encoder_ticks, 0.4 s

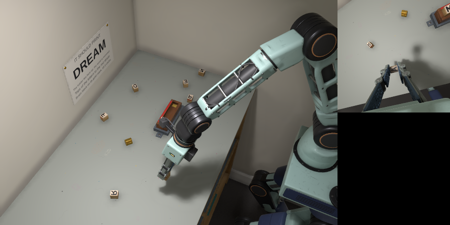R joints -12 21 28 111 -22 37 61, 460 289 938, 26 12 -96, -10 -98 -15, 25. Torso joints 296. Base. Camera 204 816 1916, 27 -59 -76, -90 -43 1
1911,2283,2368,3307,1794,2465,2737,25,296,0,0,2048

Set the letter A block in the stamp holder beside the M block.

1983,2243,2338,3344,1869,2423,2769,0,296,0,0,2048
